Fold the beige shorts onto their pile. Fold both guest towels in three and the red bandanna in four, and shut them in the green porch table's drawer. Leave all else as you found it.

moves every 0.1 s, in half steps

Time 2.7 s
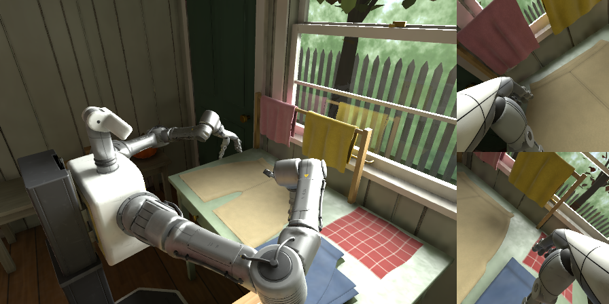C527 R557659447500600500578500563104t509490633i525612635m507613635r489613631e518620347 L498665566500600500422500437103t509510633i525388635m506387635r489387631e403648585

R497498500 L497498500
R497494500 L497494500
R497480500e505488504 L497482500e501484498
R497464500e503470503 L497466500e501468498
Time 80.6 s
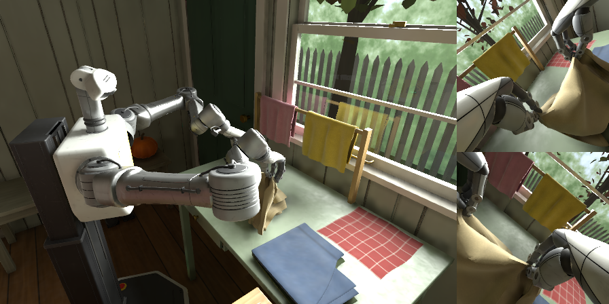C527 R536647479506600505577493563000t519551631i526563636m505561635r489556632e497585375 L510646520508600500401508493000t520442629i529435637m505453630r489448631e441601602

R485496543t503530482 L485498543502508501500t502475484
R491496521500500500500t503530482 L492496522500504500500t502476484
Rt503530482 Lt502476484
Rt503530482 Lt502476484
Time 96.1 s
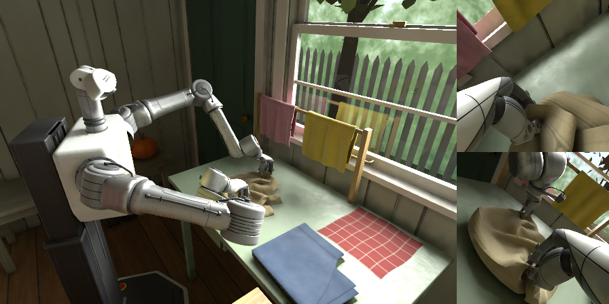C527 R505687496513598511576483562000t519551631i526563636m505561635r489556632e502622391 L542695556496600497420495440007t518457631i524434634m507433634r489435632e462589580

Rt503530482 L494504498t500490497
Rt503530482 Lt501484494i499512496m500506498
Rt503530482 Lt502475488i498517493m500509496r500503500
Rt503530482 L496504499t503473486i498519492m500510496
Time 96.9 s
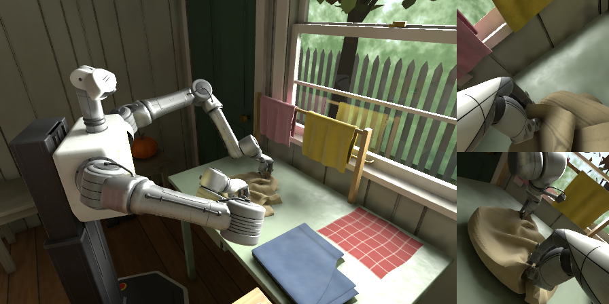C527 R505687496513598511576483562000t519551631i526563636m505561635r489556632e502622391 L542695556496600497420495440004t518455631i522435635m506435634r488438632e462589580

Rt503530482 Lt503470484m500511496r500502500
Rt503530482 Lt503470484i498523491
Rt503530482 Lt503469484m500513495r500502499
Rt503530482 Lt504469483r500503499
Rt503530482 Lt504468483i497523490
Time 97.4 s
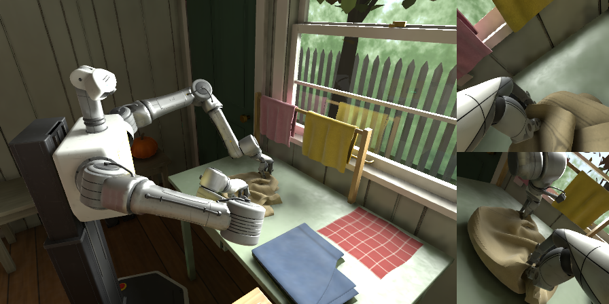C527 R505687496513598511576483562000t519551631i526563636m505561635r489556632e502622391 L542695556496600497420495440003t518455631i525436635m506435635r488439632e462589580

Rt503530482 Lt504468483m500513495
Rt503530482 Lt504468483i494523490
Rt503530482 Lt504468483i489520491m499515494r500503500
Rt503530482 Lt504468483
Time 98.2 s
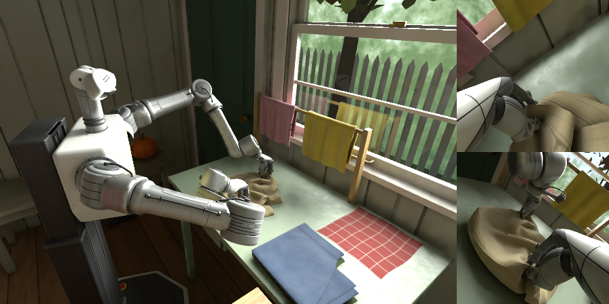C527 R505687496513598511576483562000t519551631i526563636m505561635r489556632e502622391 L542695556496600497420495440002t518454632i528437636m505435636r488441632e462589580

Rt503530482 Lt504467482i491522490m501515493r500502499
Rt503530482 Lt504467482
Rt503530482 Lt504468482i494524489
Rt503530482 Lt504468482i494525489
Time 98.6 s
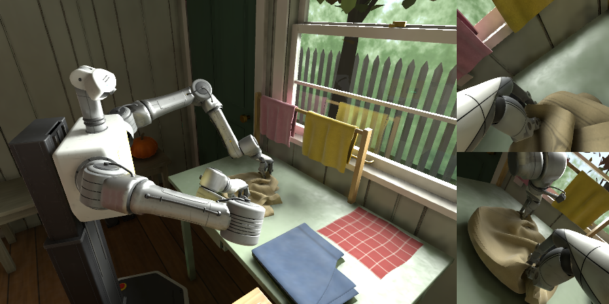C527 R505687496513598511576483562000t519551631i526563636m505561635r489556632e502622391 L542695556496600497420495440002t518454632i525436636m506435636r488442632e462589580

Rt503525486i495476490m501490495 Lt504468482
R498498499t500511495i497485494m501494497r500502500 Lt504468482
R498496499t498492502i498497498m501501500r500508500 Lt504467482
R498494499t498487503i499500499m500502500r500506500 Lt504467482m499516493r500502500
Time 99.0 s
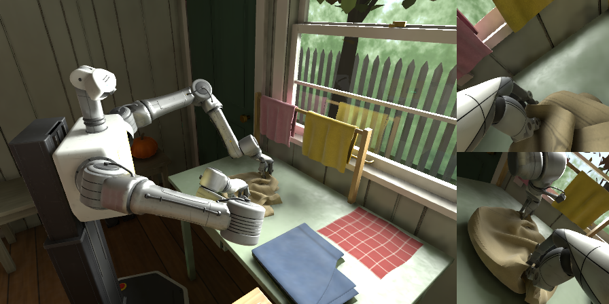C527 R505686496513598511576483562000t519549631i526563636m506561635r488559632e502621391 L542695556496600497420495440002t518454632i530437636m507435636r488441632e462589580

R500494500t497486503i499500499m500503500r500506500 Lt504467482
R499494502t498489502i500503500m500503500 Lt504467482
R497494500t499495500i500503500m500504500r500504500 Lt504467482
R498492499t500498500i500503500 Lt504467482
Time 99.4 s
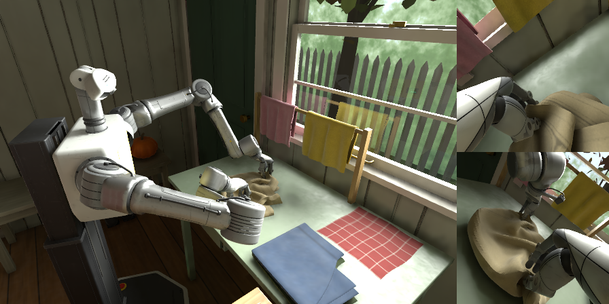C527 R505685496513598511576483562015t516534634i525565635m506565635r488565632e502621391 L542695556496600497420495440002t518454632i530438636m507435636r488442632e462589580

R501482496499500502500t500499500i500503500m500503500r500504500 Lt504467482
R504468493497496503500i500503500 Lt504467482
R506454487496494505500t499497500i500504500m500504500r500504500e503448484 L496494499500502500500t504467482
R508446484496494505500e503432481 L496478499500504497500t504467482
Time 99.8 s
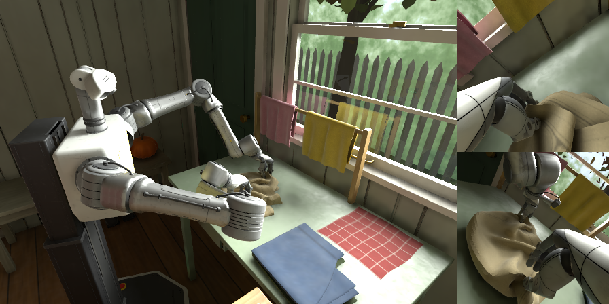C527 R506679494511599510575485564020t516533634i525569635m506569635r488569632e503614389 L542694556496600497420495440002t518454632i530438636m507434636r488442632e461588580

R508446481496494505500t499497500i500503500m500503500r500503500e499434479 L494460501500506497500t504467482
R509448479496494505500e495444475 L493444502503506497500t504466482r501502499e495484506
R518462478497490503500t499497500i500503500m500503500r500503500 L493434502503506497500t504466482e485456506
R531482479499482502500 L493428502500506497500t504466481r500502499e483448502
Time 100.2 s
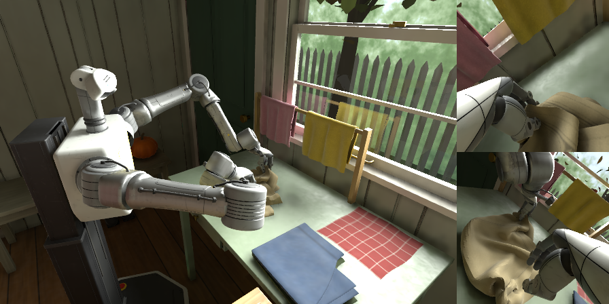C527 R509669490508599508572489569026t515530634i525572635m506572635r488573632e502602383 L541684556498600499417498444002t518454632i530438636m507434636r489442632e458581583

R545492477500478500500t499497500i500503500m500503500r500503500 L495420503501506498500t504466481m499517492e478448505
R555494475501476498500 L496414502503506497500t504466481e475448505
R562494476501476498500t499497500i500503500m500503500r500503500 L495410503503506497500t504466481e473446504
R566494477501478498500t500498500 L492408504501506498500t504466481e471448504
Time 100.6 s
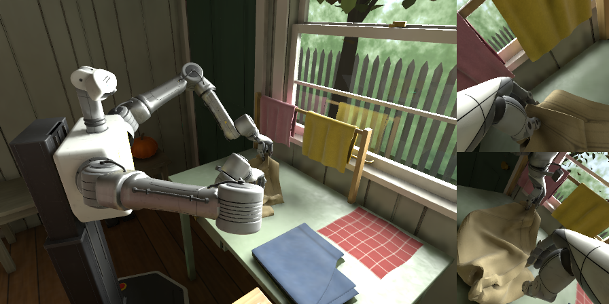C527 R520668486507599509559489580033t515526634i525575635m506576635r488576632e499596375 L540666557501600500415501447001t518454632i530438636m508434636r488443632e451569584

R569494480503478500500t499497499i500503500m500503500r500503500 L493406505501506498500t504466481e469448503
R569496480502478501500t500498500 L493404505501506498500t504466481e469450500
R569496480501478498500t499497500i500503500m500503500r500503500 L495402503503506497500t504466481e469452500
R567496483501478498500t500499500i500501500m500501500r500501500 L495404503503506497500t504466481e470456498
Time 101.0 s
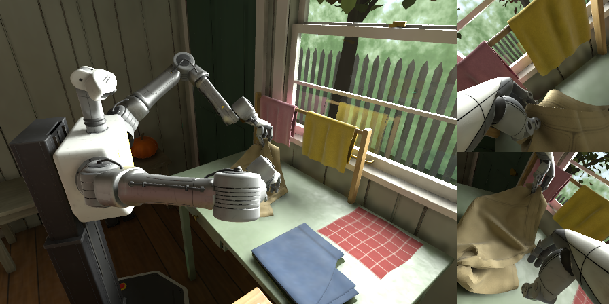C527 R536668482505599511544488589039t514523634i525579635m506579635r488579632e498587375 L539646558503600501413503451001t518454632i530438636m508434636r488443632e443558586

R556498486502478501500t499496500i500503500m500503500r500503500 L493414505501506498500t504466481r500502500e473464498
R543500492502482501500t499493500i500506500m500506500r500506500 L493430505501506498500t504466481e477472496
R538498492501486498500t500499500i500501500m500501500r500501500e493388637 L493438505501504498500t504466481e483476496
R541488488501484496500t500498500i500502500m500502500r500502500e492418629 L495434503501504498500t504466481e483476496
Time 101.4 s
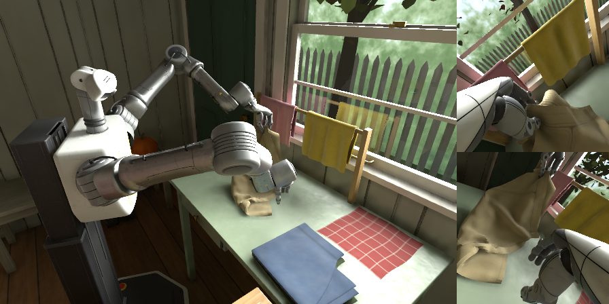C527 R546668480502599513531486594049t513518634i525583635m507583635r488584632e497566394 L538630559504600502411505454001t518454632i530438636m508434636r488444632e437551586

R540486486501482496500t499496500i500504500m500504500r500504500e500474578 L495426503501506496500t504466481e480474496
R522498487498486499500t499494500i500506500m500506500r500506500e507508532 L494426501503506497500t504466481
Re507514514 L495432496503506497500t504466481
R498500496500498500500 L494442498503506497500t504466481
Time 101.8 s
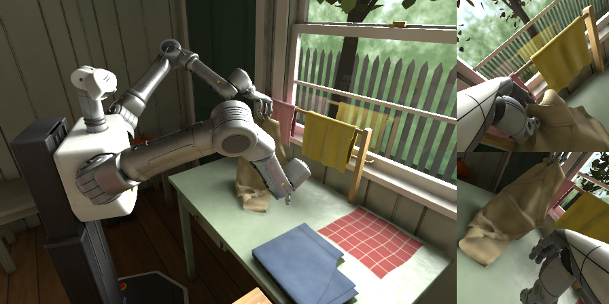C527 R553667477503599514521486597058t513514634i525588635m507588635r488588632e497563403 L538616560507600503409507458001t518454632i530438636m508434636r488444632e431545585

L493450502503506497500t504466481
L495468503t504466481
L497486500500502500500t504466481
Lt504466481
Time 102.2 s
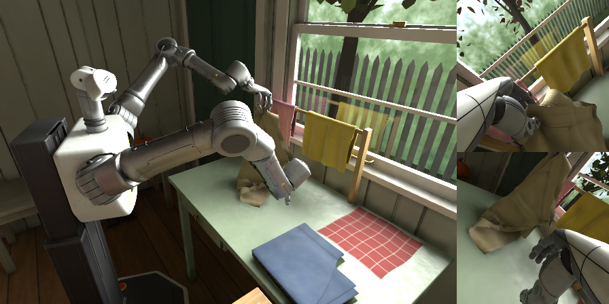C527 R552666478503599514520486597059t512513634i525588635m507589635r488589632e497563404 L537609560508600504408509461001t518454632i530438636m508434636r488444632e428543586

Lt504466481
Lt504466481
Lt504466481
R496498499 Lt504466481
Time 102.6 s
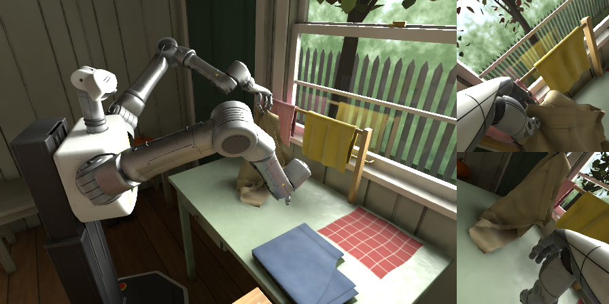C527 R553667478503599514520486597059t512513634i525588635m507589635r488589632e497563404 L537609560508600504408508461001t518454632i530438636m508434636r488444632e428543586

R494498498 L496498499t504466481
Lt504466481
R496498499 Lt504466481
L497496497t504466481
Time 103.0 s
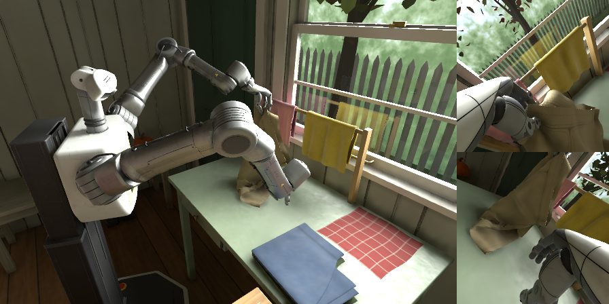C527 R552667478503599514521486597059t512513634i525588635m507589635r488589632e497563403 L537609560508600504408509461001t518454632i530438636m508434636r488444632e428543586

Lt504466481
Lt504466481
Lt504466481
Lt504466481
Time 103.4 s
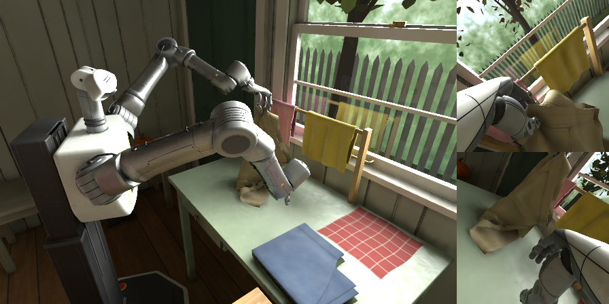C527 R552667478503599514521486597059t512513634i525588635m507589635r488589632e497563403 L537609560508600504408508461001t518454632i530438636m508434636r488444632e428543586

Lt504466481
Lt504466481
Lt504466481
Lt504466481
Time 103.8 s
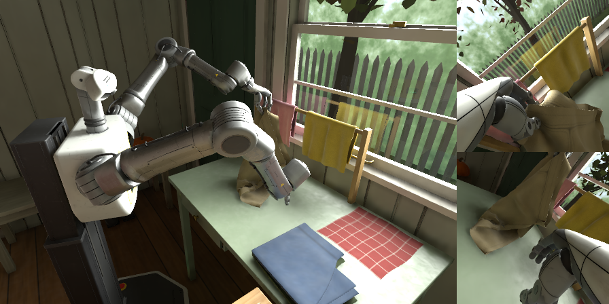C527 R552667478503599514521486597059t512513634i525588635m507589635r488589632e497563403 L537609560508600504408508461001t518454632i530438636m508434636r488444632e428543586

Lt504466481
Lt504466481
Lt504466481
Lt504466481
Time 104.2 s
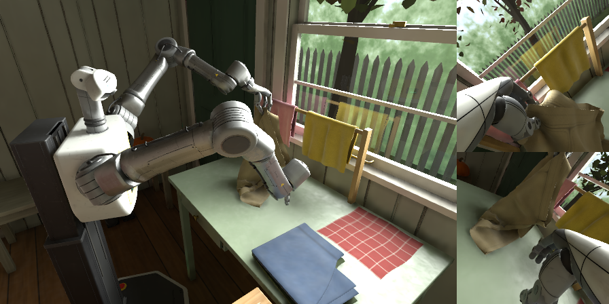C527 R552667478503599514521486597059t512513634i525588635m507589635r488589632e497563403 L537609560508600504408508461001t518454632i530438636m508434636r488444632e428543586

Lt504466481
Lt504466481
Lt504466481
Lt504466481
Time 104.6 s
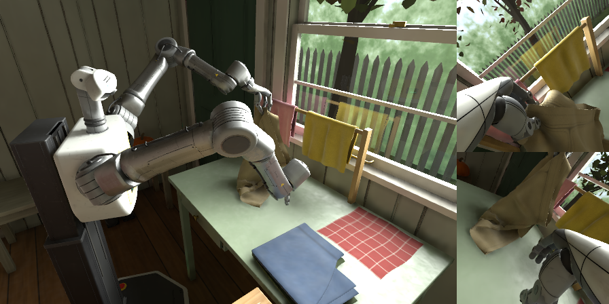C527 R552667478503599514521486597059t512513634i525588635m507589635r488589632e497563403 L537609560508600504408508461001t518454632i530438636m508434636r488444632e428543586

Lt504466481
Lt504466481
Lt504466481
Lt504466481
R499498502 Lt504466481
R505496512501502496500 Lt504466481
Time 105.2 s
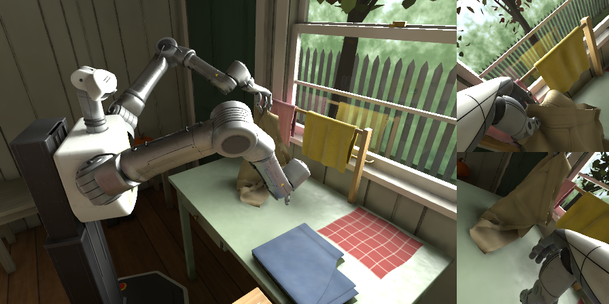C527 R552667478503599514521486597059t512513634i525588635m507589635r488589632e497563403 L537609560508600504408509461001t518454632i530438636m508434636r488444632e428543586

R515492526502504491500 Lt504466481
R525486539503508487500 Lt504466481
R531480550503510484500 Lt504466481
R535474552501512483500e514536499 Lt504466481
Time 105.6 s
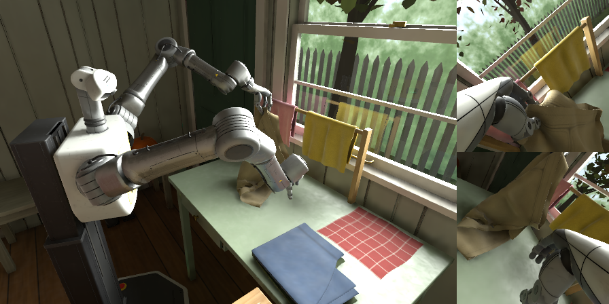C527 R557665485510598515523483596059t512513634i525588635m507589635r488589632e499567403 L537609560508600504408509461001t518454632i530438636m508434636r488444632e428543586

R531468550498514483500 Lt504466481
R527464543496516489500e515544492 Lt504466481
R517464533493514496500e514546493 Lt504466481
R502464523490510502500e512546492 Lt504466481
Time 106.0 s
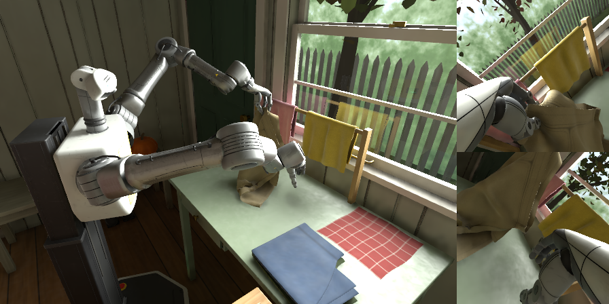C527 R564658496520598510533484593059t512513634i525588635m507589635r488589632e501575401 L537609560508600504408509461001t518454632i530438636m508434636r488444632e428543586

R488462511489504509500e510546488 Lt504466481
R476460504490498515500e509544486 Lt504466481
R467462496492492516500e507538488 Lt504466481
R464464491493488518500e505534488 Lt504466481
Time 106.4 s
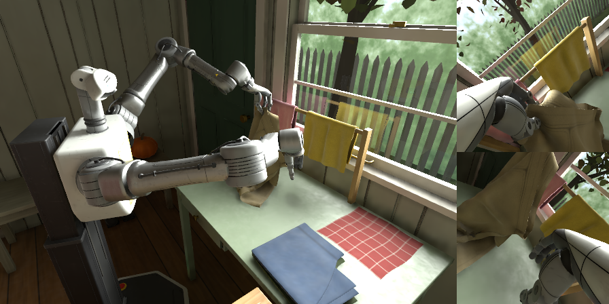C527 R560650497511599503533494594059t512513634i525588635m507589635r488589632e503583397 L537609560508600504408509461001t518454632i530438636m508434636r488444632e428543586

R465468489494488516500e505530494 Lt504466481
R471474491497488513500e504524498 Lt504466481
R480480493498490509500e503516503 Lt504466481
R488488495e503512505 Lt504466481
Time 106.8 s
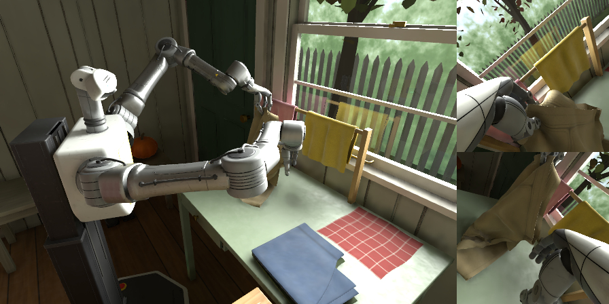C527 R554645495501600500525499597059t512513634i525588635m507589635r488589632e503587395 L537609560508600504408508461001t518454632i530438636m508434636r488444632e428543586

Lt504466481
R496498499500500503500 Lt504466481
Lt504466481
R498500499500500500500 Lt504466481
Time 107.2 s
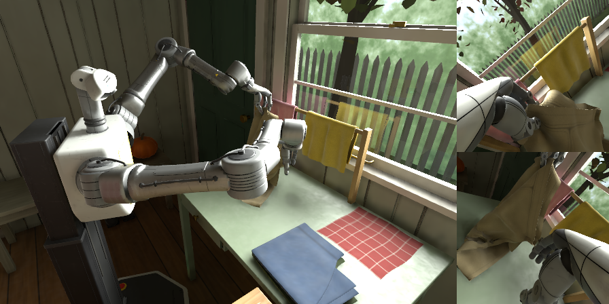C527 R554644495500600500525500597059t512513634i525588635m507589635r488589632e503588395 L537609560508600504408508461001t518454632i530438636m508434636r488444632e428543586

Lt504466481
R497498497 L495496496t504466481 B501500501
L495496493t504466481 B502499502
L495496491498502499500t504466481 B504499504
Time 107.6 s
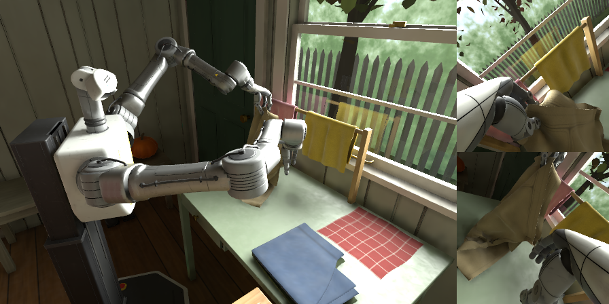C527 R554644495500600500524500597059t512513634i525588635m507589635r488589632e504588395 L537609560508600504408509461001t518454632i530438636m508434636r488444632e428543586

L493498486t504466481 B506498505
L492498485500504500500t504466481 B508498506
L490498481t504466481 B509498508
L488496477500504500500t504466481 B510497510
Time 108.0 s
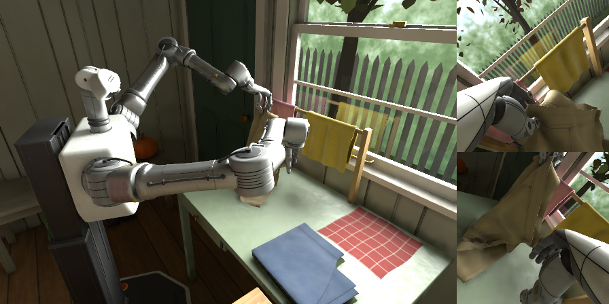C527 R556644498500600500523500597059t512513634i525588635m507589635r488589632e508588397 L537609560508600503408509461001t518454632i530438636m508434636r488444632e429543587

L485496477500506500500t504466481 B512496511
L485496474500506500500t504466481 B513496512
L487496471500506500500t504466481 B514496512
L486496470500506500500t504466481 B515496513
